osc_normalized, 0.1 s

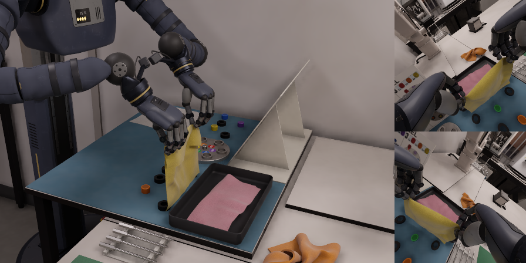R 553 -168 195, -4 13 -99, 95 32 0, 1, tips 17 41 123, 21 65 125, 4 47 126, -12 51 122, -28 53 109. L 515 -8 188, 0 -14 -99, -100 -5 0, 0, tips 16 -41 122, 20 -56 124, 4 -55 124, -13 -53 122, -28 -54 109. Base. Camera 1140 -940 670, -50 76 -41, 83 56 2

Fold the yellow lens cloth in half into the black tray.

[0.012, 0.003, -0.008, 0.000, 0.000, 0.000, 1.00, 0.000, 0.000, 0.000, 0.000, 0.000, 0.000, 0.000, 0.000, 0.000, 0.000, 0.000, 0.000, 0.000, 0.000, 0.000, 0.016, 0.005, -0.008, 0.000, 0.000, 0.000, 0.99, 0.000, 0.000, 0.000, 0.000, 0.000, 0.000, 0.000, 0.000, 0.000, 0.000, 0.000, 0.000, 0.000, 0.000, 0.000, 0.000, 0.000, 0.000]
